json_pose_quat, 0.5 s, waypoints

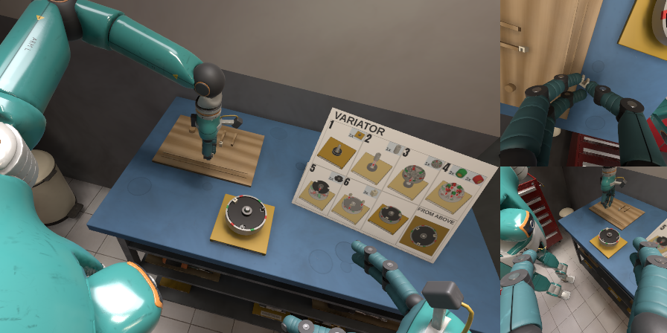R 403 -97 330, -25 83 -50, 97 25 -5, 126, tips 0 -75 146, 12 74 147, -12 74 147. L 413 364 118, 5 3 -100, -41 -91 -5, 0, tips 0 11 145, 12 -10 147, -12 -2 144. Base. Camera 209 -135 687, 38 54 -75, 89 -44 14
{"right": {"position": [0.403, -0.097, 0.330], "rotation": [0.408, -0.540, -0.679, -0.286], "gripper": 0.126, "thumb": [0.000, -0.075, 0.146], "index": [0.012, 0.074, 0.147], "middle": [-0.012, 0.074, 0.147]}, "left": {"position": [0.413, 0.364, 0.118], "rotation": [0.021, -0.977, 0.212, -0.020], "gripper": 0.000, "thumb": [0.000, 0.011, 0.145], "index": [0.012, -0.010, 0.147], "middle": [-0.012, -0.002, 0.144]}, "base": [0.000, 0.000, 0.000]}

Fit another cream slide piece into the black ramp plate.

{"left": {"position": [0.465, 0.228, 0.127], "rotation": [0.025, -0.997, -0.073, -0.011], "thumb": [0.000, 0.005, 0.143], "index": [0.012, 0.000, 0.143], "middle": [-0.012, -0.002, 0.143]}}
